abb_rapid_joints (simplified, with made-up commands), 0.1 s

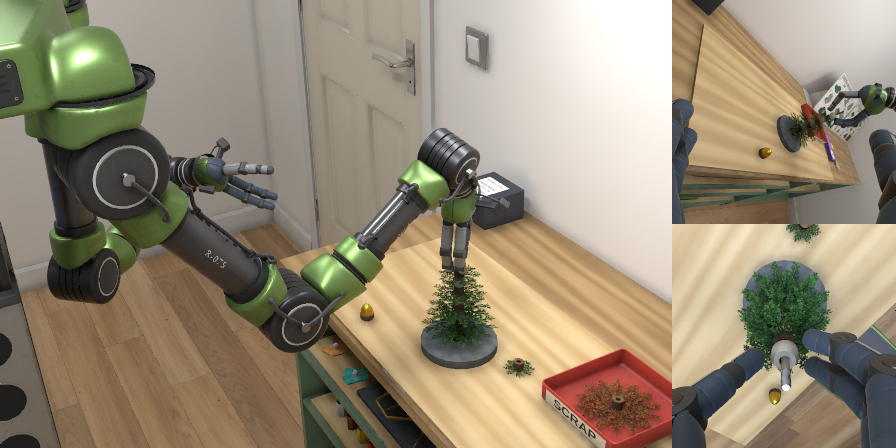R joints -7 30 95 23 -91 149, 652 -108 195, 0 0 -100, -71 -71 0, 29, tips 0 -24 145, 12 23 147, -12 22 147. L joints 49 -12 113 113 -102 67, 448 288 222, 81 -54 -22, -19 -61 77, 126, tips 0 75 145, 12 -74 147, -12 -74 147. Torso joints 621. Base. Camera -57 -1266 1005, 34 81 -48, 91 -41 -6
T_ROB_R: MoveAbsJ [-6.8,29.7,94.8,23.5,-90.7,149.1], v10, fine, tool0;
T_ROB_R: g_MoveTo 28.9;
T_ROB_R: Set_thumb [0.0,-23.5,145.1];
T_ROB_R: Set_index [11.5,22.5,146.8];
T_ROB_R: Set_middle [-11.5,22.4,146.9];
T_ROB_L: MoveAbsJ [49.4,-11.9,113.0,112.7,-102.3,67.4], v10, fine, tool0;
T_ROB_L: g_MoveTo 126.1;
T_ROB_L: Set_thumb [0.0,75.2,145.4];
T_ROB_L: Set_index [11.5,-74.1,146.5];
T_ROB_L: Set_middle [-11.5,-74.1,146.5];
Set_torso [621.4];
Set_base [0.0,0.0,0.0];

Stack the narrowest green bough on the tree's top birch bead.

T_ROB_R: MoveAbsJ [-6.9,31.7,96.3,23.5,-93.9,150.6], v80, fine, tool0;
T_ROB_R: g_MoveTo 26.8;
T_ROB_R: Set_thumb [0.0,-22.3,145.1];
T_ROB_R: Set_index [11.5,21.4,146.7];
T_ROB_R: Set_middle [-11.5,21.7,146.9];
Set_base [0.1,0.0,0.0];
